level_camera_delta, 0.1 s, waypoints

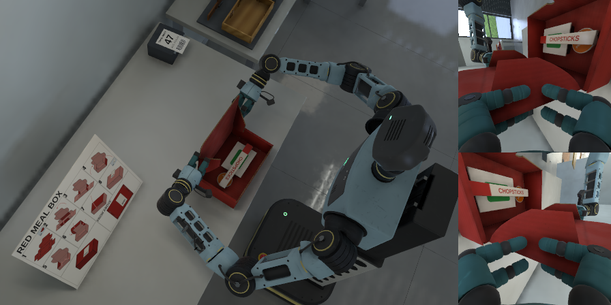R 177 1421 710, -50 47 -73, -25 -88 -39, 14, tips 19 -17 109, 19 13 105, -19 17 109, -19 -16 109. L 67 1420 536, 44 47 77, -24 88 -40, 13, tips 19 17 109, 19 -13 105, -19 -16 109, -19 16 109. Base. Camera 1594, 10 92 37, 99 -11 0

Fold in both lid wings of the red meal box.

R484501487500521500506t500500500i500506505m500500500r500500500 L504501520500479501506t500501499i500494506m500500500r500500500 B500500500
